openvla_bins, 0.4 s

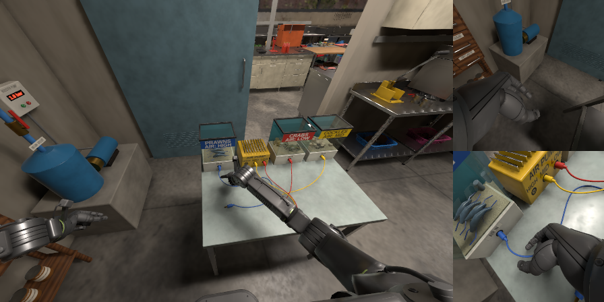R -8 131 758, -78 18 59, 62 14 77, 15, tips 13 20 104, 13 58 105, 5 37 62, -8 33 56, -18 33 50. L -448 234 541, 51 30 80, 83 5 -55, 15, tips 13 -20 104, 13 -59 105, 5 -36 62, -8 -34 56, -18 -33 50. Base. Camera 684, 0 -73 -68

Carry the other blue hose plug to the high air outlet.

135 143 111 142 103 78 48 128 128 128 128 128 128 128 128 128 128 128 128 128 128 128 128 128 128 128 128 128 48 128 128 128 128 128 128 128 128 128 128 128 128 128 128 128 128 128 128
